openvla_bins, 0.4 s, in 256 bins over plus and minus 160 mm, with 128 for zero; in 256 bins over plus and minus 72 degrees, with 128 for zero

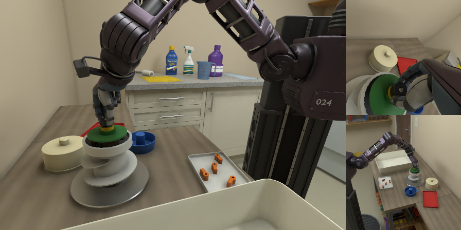R -159 10 430, -3 94 35, -66 -28 70, 26, tips 15 19 104, 19 57 106, 5 58 105, -8 33 51, -17 33 46. Base. Camera 1139, 4 -94 -34

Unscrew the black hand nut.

128 128 128 131 53 100 34 127 128 128 128 128 128 128 128 128 128 128 127 128 128 127 128 128 128
